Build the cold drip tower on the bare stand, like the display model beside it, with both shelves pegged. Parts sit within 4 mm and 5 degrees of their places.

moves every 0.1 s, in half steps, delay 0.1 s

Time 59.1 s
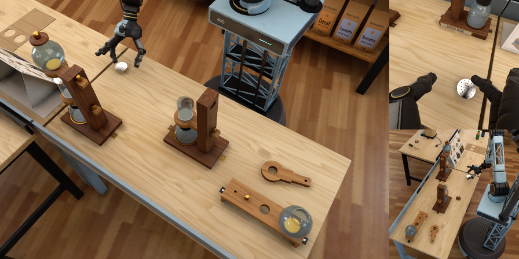C558 R419758506480576438404498528080t500447676i530622659m500551678r470624657e455594531

R470522539502504502500
R484512522
R495504507
hold
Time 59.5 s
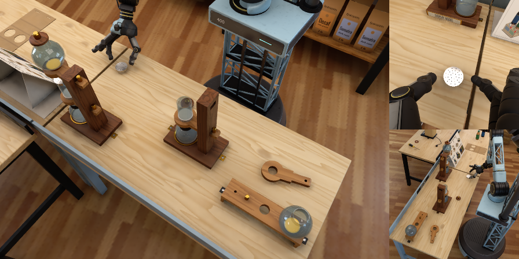C558 R412763514478576439405498532080t500447676i530622659m500551678r470624657e451599534

hold
hold
R500500498t500503500i500502498m500497500
R500504496t500505500m500495500
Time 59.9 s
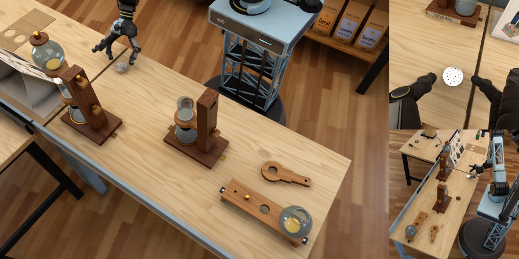C558 R412763514477576440405497532080t500447676i530622659m500551678r470624657e451599534

R497506494
R497508492t500501500i500503497m500498500
R497508492t500506500i500502498m500492499r500497502
R499508492t500502500i500504497m500499500r500501500
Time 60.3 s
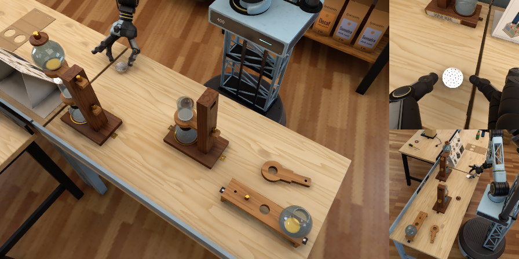C558 R411765513478576440405497532072t500451676i530621660m500546678r470624657e450600534

R499508494i500505496r500501499
R500510496i500504497
R498510496m500501500
R498510496
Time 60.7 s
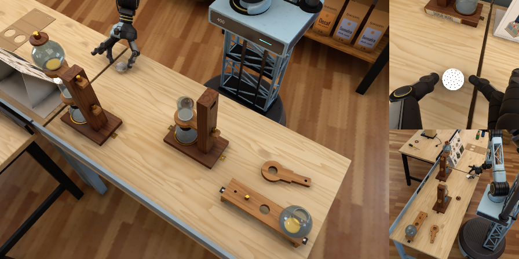C558 R411767511478576440405498532069t500453676i530624657m500545678r470624657e449602534

R498510498
R500510498
R500510498
R500510498
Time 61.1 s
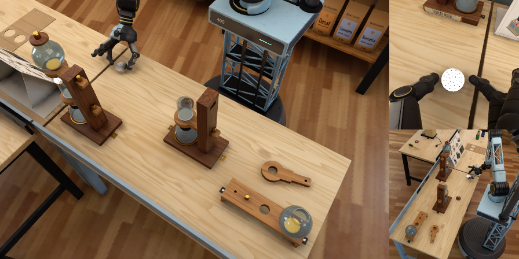C558 R411769511478576440405497532069t500453676i530625657m500545678r470624657e448604533

R500510500
R500510500
R500510500
R500512500
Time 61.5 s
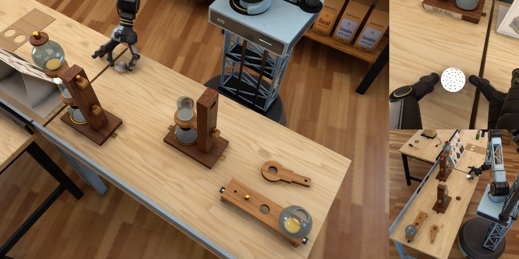C558 R411771511478576439405498532069t500453676i530625657m500545678r470624657e447605534

R500500500
hold
hold
hold
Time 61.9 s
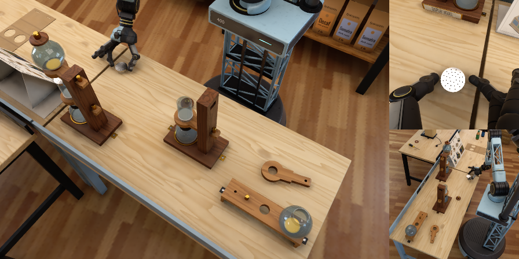C558 R411771511478576439405498532069t500453676i530625657m500545678r470624657e447606534

hold
hold
R500498500
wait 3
Rt500504500m500496500
Rt500505500m500495500
Rt500505500m500495500
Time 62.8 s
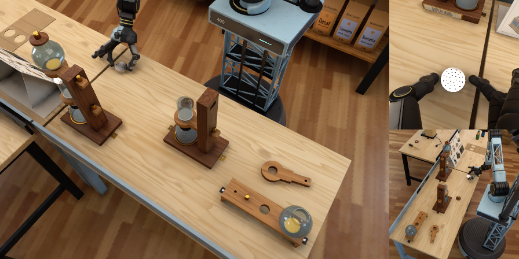C558 R411771511478576440405497532068t500453676i530625657m500544678r470624657e447605534

Rt500505500m500495500
Rt500505500m500494500
Rt500505500m500494500
R500500500500500498500t500505500m500494500
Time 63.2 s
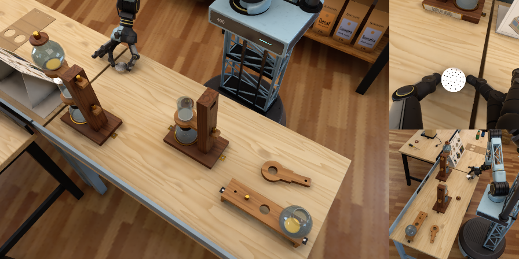C558 R411771511478576440405497532056t500459676i530625657m500538678r470624657e447605534

Rt500502499m500496499
Rt500506498i500495504m500490497r500496504
Rt500510498i500493506m500485496r500493506
Ri500492506m500485496r500493506
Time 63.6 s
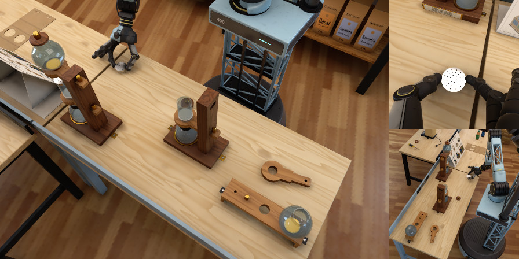C558 R411771511478577440405498532052t500460676i530623658m500536678r470624658e447606533

Rt500511498i500492506m500485496r500492506
Ri500492506r500492506
Ri500492505r500492506
Ri500492505r500492505
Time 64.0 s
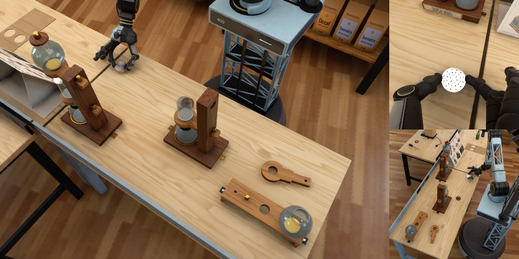C558 R411771511478577440405498532051t500461676i530613666m500535678r470615665e447606533

R504488496500500500500i500492505r500492505
R507468491i500492505r500492505
R518450478i500492504r500492505
R536442458500496500500i500492504r500492504
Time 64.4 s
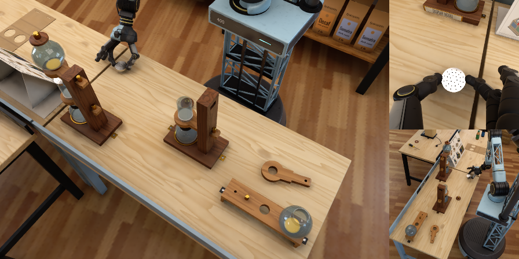C558 R411768510478577440405498532051t500461676i530603672m500535678r470607670e449603533

R549440443500492500500
R556440434500490500500i500496502r500495502
R558442432500488498500r500495502
R560444430500488498500
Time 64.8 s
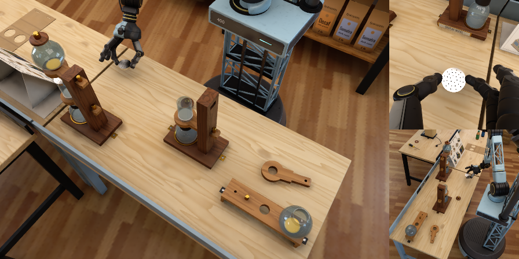C558 R421755500480577439404497528051t500461676i530596676m500535678r470598675e457590526

R558444430500486500500
R560444430498486500500
R560446432498486498500
R560448432500484498500
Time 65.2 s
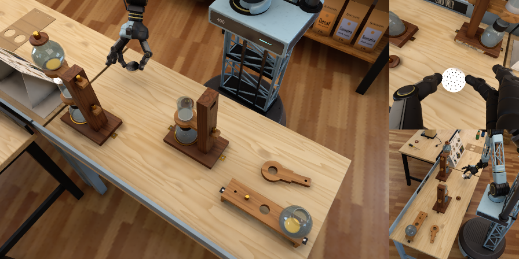C558 R433744485485577438402497519051t500461676i530595676m500535678r470595676e469578518

R560446430500484500500e562452478
R562446430500484500500
R562446432498484500500
R560448430498484498500
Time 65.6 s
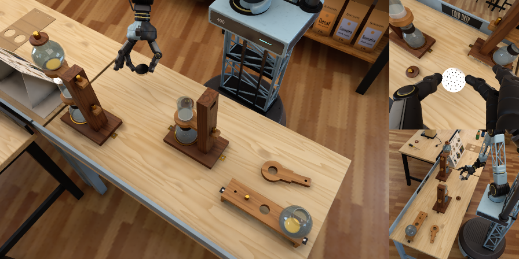C558 R446732471492577437400497509051t500461676i530595676m500535678r470595676e482567513

R560448430500484498500
R560446432500484500500
R562448430498486500500
R562448430498486500500
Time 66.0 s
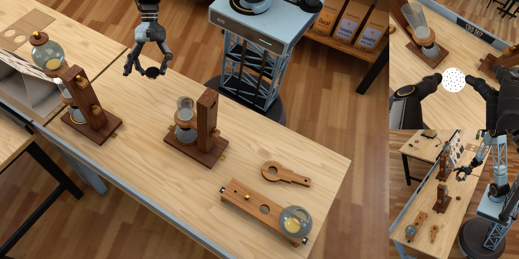C558 R459721456500577436400497497051t500461676i530595676m500535678r470595676e497559508

R561450428500486498500
R563452428500486498500
R561456428498486500500
R561460426498486500500
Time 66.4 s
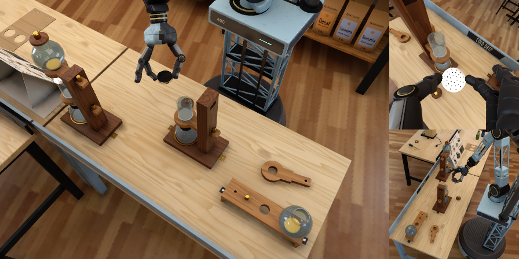C558 R472711441506577437401498488051t500461676i530595676m500535678r470595676e513553505

R557470428500488500500
R548488433500492500500
R535504444498494498500
R522514458
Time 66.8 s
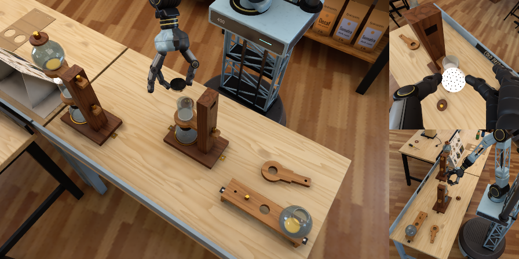C558 R484705426511577437402497480051t500461676i530595676m500535678r470595676e522550503

R511514473
R505506487
hold
hold
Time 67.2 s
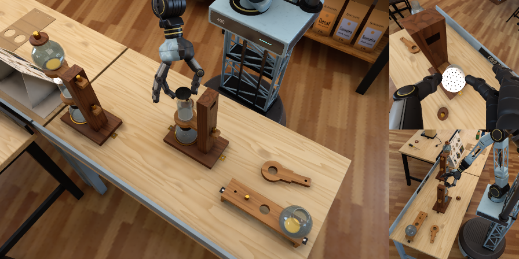C558 R488707420512577437402498478051t500461676i530595676m500535678r470595676e519552500

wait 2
R500500498
R501502494
R501502490
R501502490
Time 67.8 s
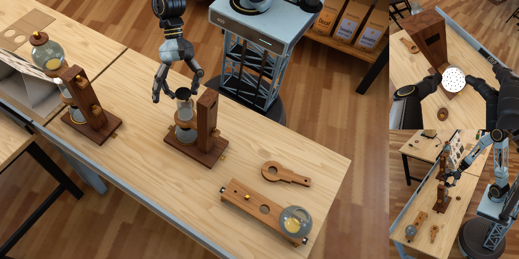C558 R488708419512577437402498478051t500461676i530595676m500535678r470595676e518552499

R501500490
R501502490
R501502490
R501502490
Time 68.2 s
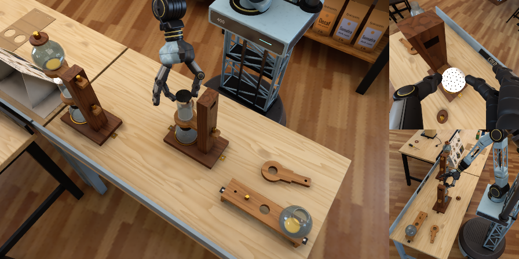C558 R488708417512577437402498478051t500461676i530595676m500535678r470595676e518552498

R501502490
R501506494
R500510498
R500512500
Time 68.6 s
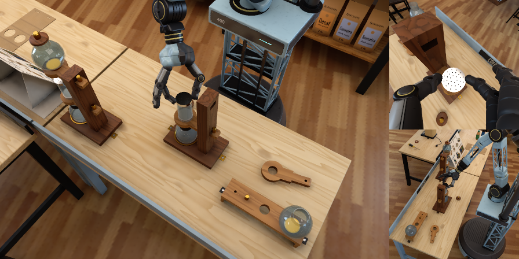C558 R488709415512577437402498478051t500461676i530595676m500535678r470595676e517553497

R500510500
R500510500
R500510500
R500512500
